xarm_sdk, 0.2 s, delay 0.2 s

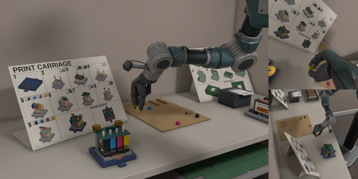R 455 -182 123, 1 -1 -100, 78 -63 1, 8, tips 15 35 124, 24 59 126, 6 57 125, -10 43 56, -22 42 51. Base. Camera 53 692 445, 42 -87 -26, -90 -44 1
arm.set_servo_cartesian([454.9, -181.6, 123.5, 179.5, 0.1, 51.3])
arm.set_gripper_position(71)
arm.move_thumb(14.9, 34.8, 124.5)
arm.move_index(24.0, 58.8, 126.0)
arm.move_middle(6.2, 56.8, 125.2)
arm.move_ring(-10.0, 43.0, 55.8)
arm.move_little(-21.9, 41.9, 51.3)
base.move(0.0, 0.0, 0.0)

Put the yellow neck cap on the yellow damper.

arm.set_servo_cartesian([445.0, -85.0, 135.1, 180.2, 0.3, 54.9])
arm.set_gripper_position(0)
arm.move_thumb(16.8, 47.2, 120.7)
arm.move_index(22.2, 50.5, 123.2)
arm.move_middle(6.0, 52.7, 123.3)
arm.move_ring(-10.1, 43.3, 55.6)
arm.move_little(-21.4, 41.3, 52.1)
